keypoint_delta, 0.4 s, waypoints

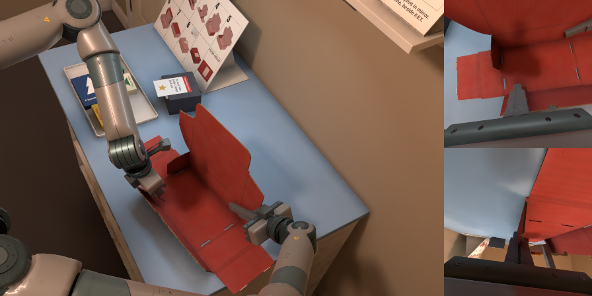R 130 1094 673, -54 53 65, -77 0 -63, 3. L -86 1095 711, 25 95 21, 63 0 -77, 0. Base. Camera 1900, 7 78 62, 100 -8 0

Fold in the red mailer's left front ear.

R500500500497499498504500503 L499455512501500495500501494 B500500500
